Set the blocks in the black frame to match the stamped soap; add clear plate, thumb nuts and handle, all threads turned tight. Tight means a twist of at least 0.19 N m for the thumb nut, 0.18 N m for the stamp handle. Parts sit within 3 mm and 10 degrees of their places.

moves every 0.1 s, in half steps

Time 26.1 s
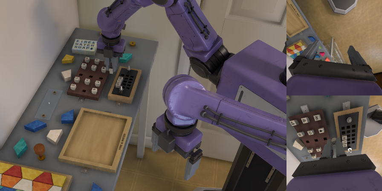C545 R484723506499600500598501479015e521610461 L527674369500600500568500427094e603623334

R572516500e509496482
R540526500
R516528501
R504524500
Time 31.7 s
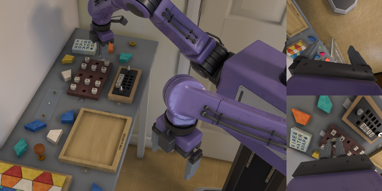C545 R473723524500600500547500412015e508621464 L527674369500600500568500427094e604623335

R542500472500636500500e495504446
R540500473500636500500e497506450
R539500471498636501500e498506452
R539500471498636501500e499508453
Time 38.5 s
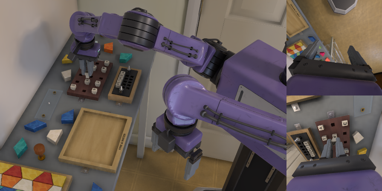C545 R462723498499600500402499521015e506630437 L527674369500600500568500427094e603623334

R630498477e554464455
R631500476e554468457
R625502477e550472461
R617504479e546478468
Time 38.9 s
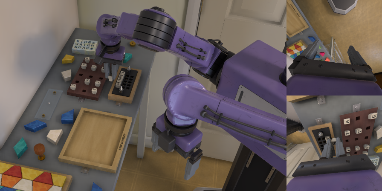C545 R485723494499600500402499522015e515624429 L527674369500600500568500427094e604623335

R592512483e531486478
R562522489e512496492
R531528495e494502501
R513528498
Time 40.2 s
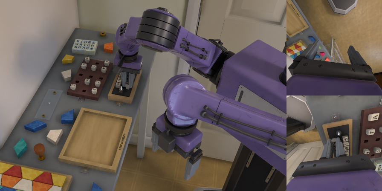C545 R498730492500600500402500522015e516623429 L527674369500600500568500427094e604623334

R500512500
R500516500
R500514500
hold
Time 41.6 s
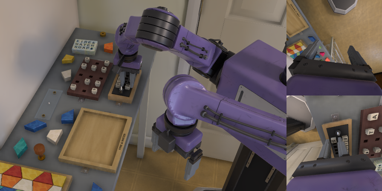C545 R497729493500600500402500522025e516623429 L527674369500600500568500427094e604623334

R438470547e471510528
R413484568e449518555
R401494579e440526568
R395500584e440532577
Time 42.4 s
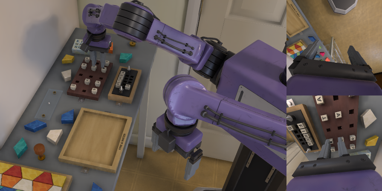C545 R467727516501600499402501522025e500632450 L527674369500600500568500427094e604623334

R469542522
R488538508
R498528501
hold
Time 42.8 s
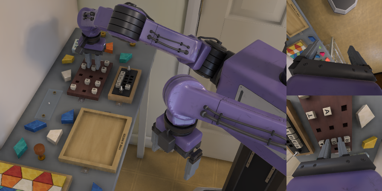C545 R463733519501600500402501522025e497636454 L527674369500600500568500427094e604623334

R502506499
hold
hold
hold
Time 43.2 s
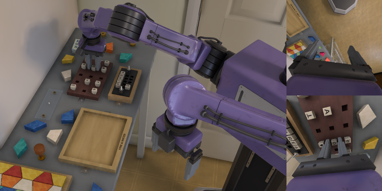C545 R463734519500600500402500522025e497637454 L527674369500600500568500427094e604623334

R500500500500500500475
hold
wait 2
R500498500
R500492500
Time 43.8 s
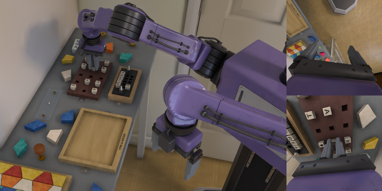C545 R463734519500600500402500522015e497637454 L527674369500600500568500427094e604623334

R500484500
R502470499
R505458497
R521452485
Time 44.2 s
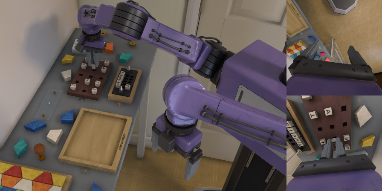C545 R464729519500600500402500522015e498634454 L527674369500600500568500427094e604623334

R544454471e528468457
R574468451e538462438
R596480438e546462427
R610490429e554462426
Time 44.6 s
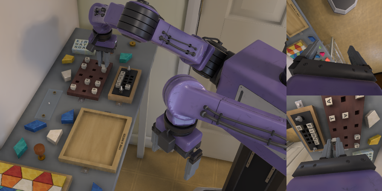C545 R476723510500600500402500522015e504628444 L527674369500600500568500427094e603623334

R615496426e557466426
R611502431e558472433
R598506437e553478442
R573518454e535490462
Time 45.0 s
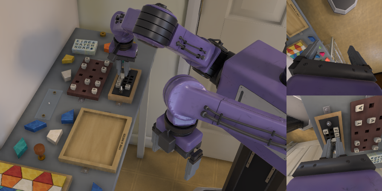C545 R495723499500600500402500522015e514623432 L527674369500600500568500427094e603623335

R546526470e513498482
R521530487
R507526496
R502520499
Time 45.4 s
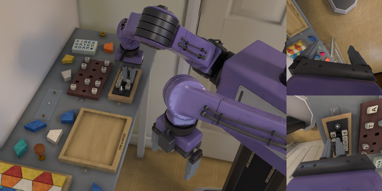C545 R499728496501600500402501522015e515623431 L527674369500600500568500427094e604623335

R502514499
R500510500501500502500
R500508500
R500506500
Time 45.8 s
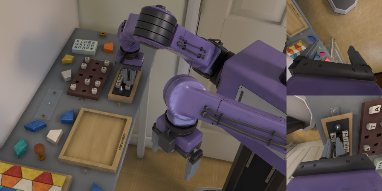C545 R499730496500600500402500522015e514623432 L527674369500600500568500427094e604623334

hold
hold
hold
R500506500
R500512500
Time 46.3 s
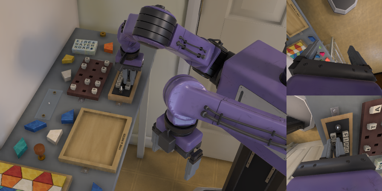C545 R499731496500600500402500522015e514623432 L527674369500600500568500427094e604623334

R500516500
R500512500
R500512500
R500514500499500498510
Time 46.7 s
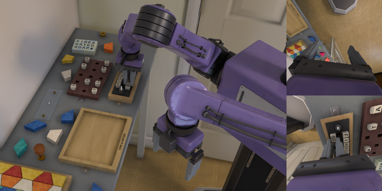C545 R499731496499600500402499522015e513623433 L528674369500600500568500427094e604623334

hold
hold
hold
R496510502
R496506502
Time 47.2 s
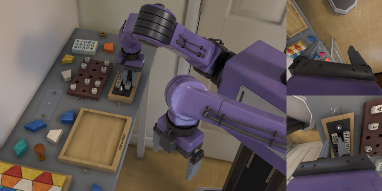C545 R499732496499600499402499522025e513623433 L528674369500600500568500427094e604623334

R494498501
R488482499
R478468496e517498476
R453464486e515502472
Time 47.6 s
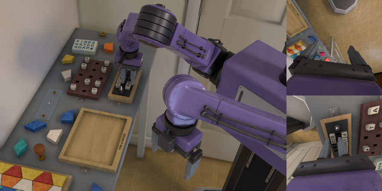C545 R497729496500600499402500522025e515623432 L527674369500600500568500427094e604623335

R424470473e505510475
R393482465e494516483
R376494462e482522491
R379510465e473528500
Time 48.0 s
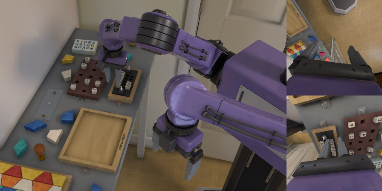C545 R482725490500600500402500522025e514625428 L527674369500600500568500427094e604623334

R397522469e469530505
R431534479
R462540488
R487538496
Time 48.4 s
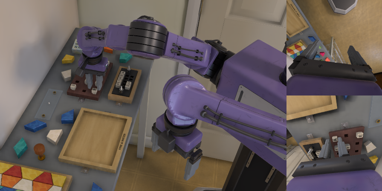C545 R467730486501600500402501522025e509630429 L527674369500600500568500427094e604623334

R497528499
R500516500
hold
hold
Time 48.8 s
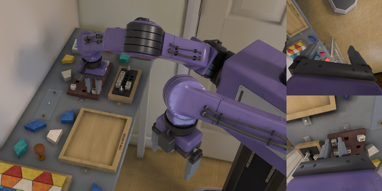C545 R467734486500600500402500522025e508632430 L527674369500600500568500427094e604623334

hold
R501498502500498500475
hold
hold
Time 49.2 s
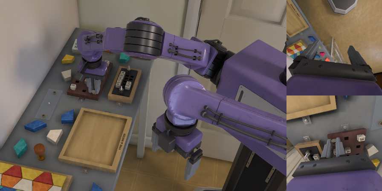C545 R467734486500600500402500521015e508632430 L527674369500600500568500427094e604623334

R500500500
hold
R500494500
R500484500
R502468499
R504456500500494500500
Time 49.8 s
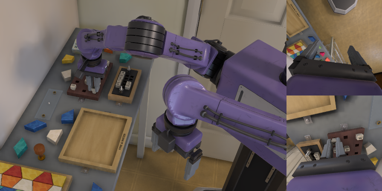C545 R467731486500600500402500521015e509631430 L527674369500600500568500427094e604623334

R511452504500474500500e522480491
R520456508500448500500
R531470513500414500500
R542484517500388500500e520470512
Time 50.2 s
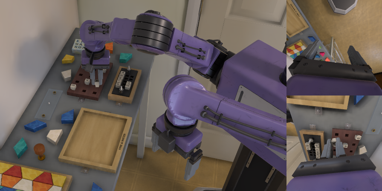C545 R470724488500600500401499486015e513626429 L527674369500600500568500427094e604623334

R548494520500370500500e517472516
R551498521502364499500e516472519
R549498522502364499500e519470524
R548498520502364499500e519468529
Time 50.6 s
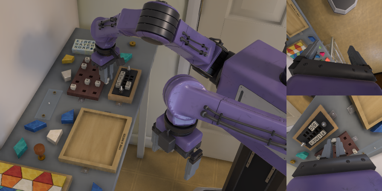C545 R479723491500600500442500418015e516621433 L527674369500600500568500427094e604623334

R551500521500364500500e521468532
R551500521500362500500e522466536
R551500521500362500500e525464541
R548500520502362499500e527464545
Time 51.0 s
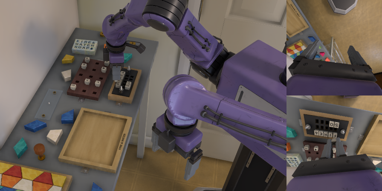C545 R488723495499600500521500402015e520615439 L527674369500600500568500427094e604623334

R550500520502364499500e531462549
R550500520502364499500e535464552
R548502520500370500500e536466554
R543504519500382500500
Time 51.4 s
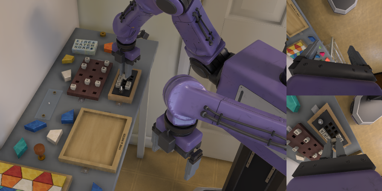C545 R496723499499600500585500448015e526608448 L527674369500600500568500427094e604623334

R531514513500414500500e513488538
R520524508502446499500e491502522
R509528504502474499500e479510513
R503526501
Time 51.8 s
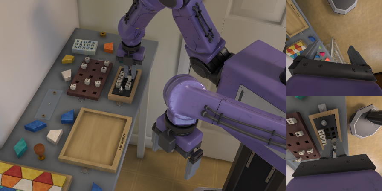C545 R500727500500600500598500478015e526607454 L527674369500600500568500427094e604623334

R500520500
R500514500
R500510500
R499508498
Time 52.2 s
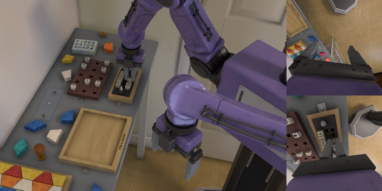C545 R500730500500600500598500478015e524608456 L527674369500600500568500427094e604623334

hold
hold
hold
R502506499
R502512499
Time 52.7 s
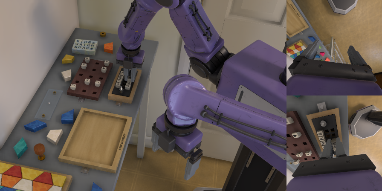C545 R500731500500600500598500478015e524608456 L527674369500600500568500427094e604623334

R500516500
R500514500
R500514500
R500514500499500498510
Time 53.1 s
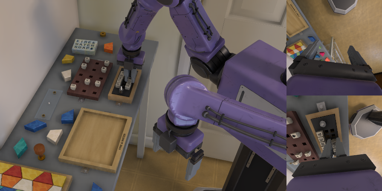C545 R500731500499600500598501479015e523608458 L528674369500600500568500427094e604623334

hold
hold
hold
hold
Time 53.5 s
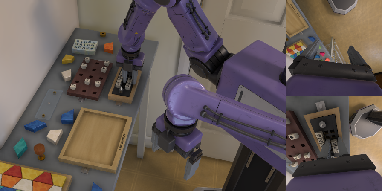C545 R499734500500600500598500479025e522609459 L527674369500600500568500427094e604623334

R502492499
R502484499
R496472504
R487464509
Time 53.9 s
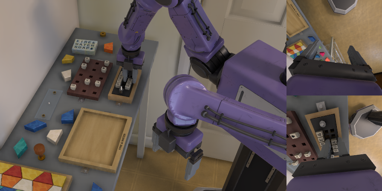C545 R500731500500600500598500478025e523608458 L527674369500600500568500427094e604623334

R463462525e496504484
R440468541e475516499
R414480561
R399492571
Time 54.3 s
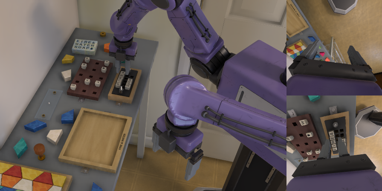C545 R491725506500600500598500478025e521610457 L527674369500600500568500427094e604623334

R393500576
R391502577e439552553
R391500577
R392502575
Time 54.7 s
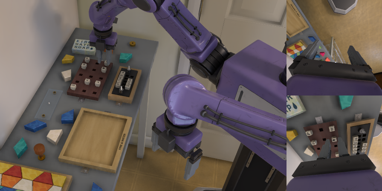C545 R472725520501600499598499479025e510619466 L527674369500600500568500427094e604623334

R402510567
R419522557
R447534538
R472542521
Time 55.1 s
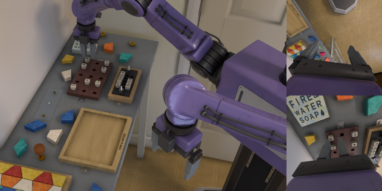C545 R457728530501600499598499479025e503629476 L527674370500600500568500427094e604623334

R489536505
R498526501e489516501
R502514499
hold
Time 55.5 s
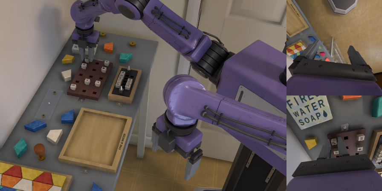C545 R455734531500600500598500479025e501632478 L527674369500600500568500427094e604623334

hold
hold
hold
R499498498500500500475
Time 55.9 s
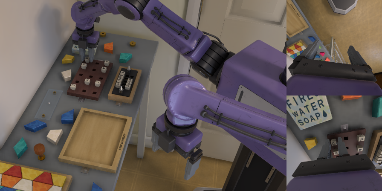C545 R456734531500600500598500478025e501632478 L527674369500600500568500427094e604623334

hold
R500500500
hold
R500496500
R500490500
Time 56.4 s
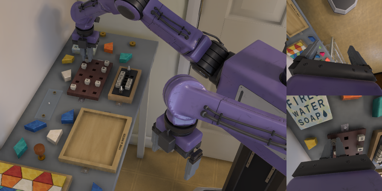C545 R455734531500600500598500479016e501632478 L527674369500600500568500427094e604623334

R502478499
R502464499
R513454494
R529452483
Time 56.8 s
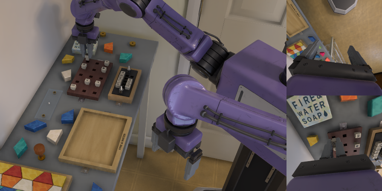C545 R456728530500600500598500478016e503630477 L527674369500600500568500427094e604623334

R556460465
R584472449
R604486436e547438438
R614494433e552442438
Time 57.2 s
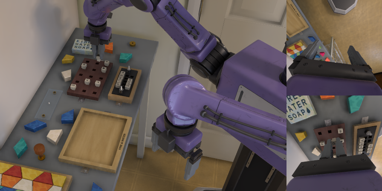C545 R471723522499600500598501478016e510619469 L527674369500600500568500427094e603623335

R617498430e554448439
R617500430e560452445
R613502432e560456450
R607504437e559464457
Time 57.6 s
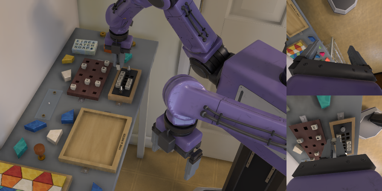C545 R491723510499600500598501478016e520610459 L527674369500600500568500427094e603623335

R587512450e544474471
R557522467
R529528483
R510528493
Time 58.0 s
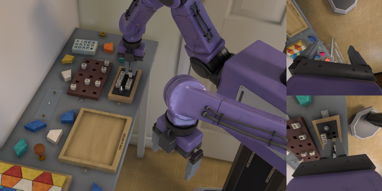C545 R500726504500600500598500478016e525607456 L527674369500600500568500427094e604623335

R504524498
R500516500
R502512499
R500508500
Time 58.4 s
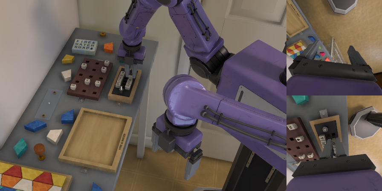C545 R501730504500600500598500479016e524608458 L527674369500600500568500427094e604623334

R500506500
R500504500
hold
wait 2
R500506500
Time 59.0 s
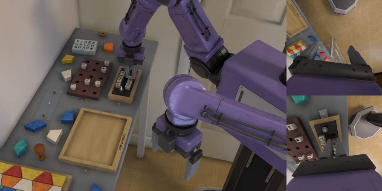C545 R501730504500600500598500479016e523608459 L527674369500600500568500427094e604623334

R500512500
R500516500
R500514500
hold
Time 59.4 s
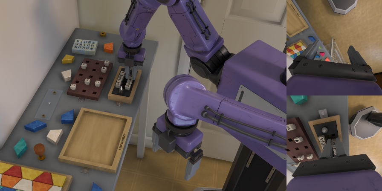C545 R501731504500600500598500479016e523608461 L528674369500600500568500427094e604623334

R500514500502500499510
hold
hold
hold
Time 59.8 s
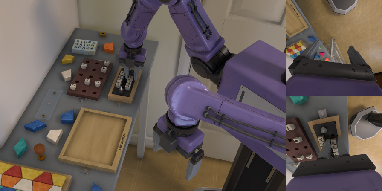C545 R501732504499600500598501479025e523608461 L528674369500600500568500427094e604623334

R496512500
R496506500
R496498500
R490484503
R481470507
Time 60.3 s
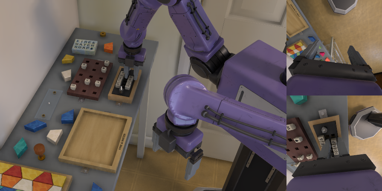C545 R500731504500600500598500479026e523608460 L527674369500600500568500427094e604623334

R462464517e493504481
R437468530e475516495
R408482544e454530514
R391496550e443540529
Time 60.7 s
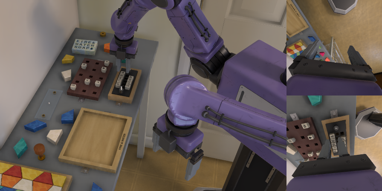C545 R491725508500600500598500479026e520610458 L528674369500600500568500427094e604623334

R395510549e442544536
R412522540e447544538
R444532526
R472538512
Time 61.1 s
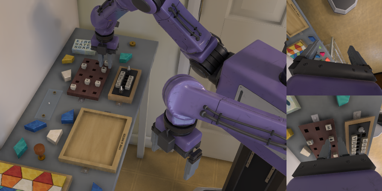C545 R475729516501600500598499479026e511618464 L527674369500600500568500427094e604623334

R490536503
R498526501
R500514500
hold
